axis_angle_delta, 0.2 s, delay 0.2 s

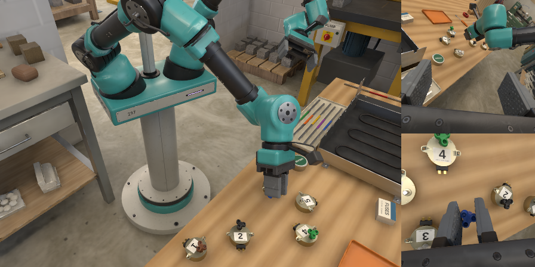R 787 -22 892, 48 -28 -83, 18 -90 41, 21. L 510 293 1043, 73 -66 -20, -56 -73 39, 94. Camera 1074 -411 1444, -66 40 -64, 52 85 0

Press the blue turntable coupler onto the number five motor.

right position: 0.3 3.0 3.7; rotation: -0.52 -0.76 -0.38 37.8; gripper: 0.0
left position: 0.0 0.0 0.0
